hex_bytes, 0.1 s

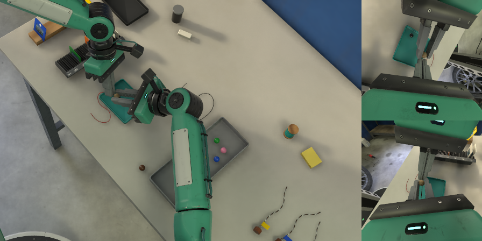R -28 1037 518, -77 55 33, 38 -3 93, 15. L -52 1035 534, 13 92 -37, -47 -27 -84, 1. Camera 1099, 12 91 40, 99 -13 0

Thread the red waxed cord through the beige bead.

7A082883A803806815E987E87B48577EE7D67D5F45
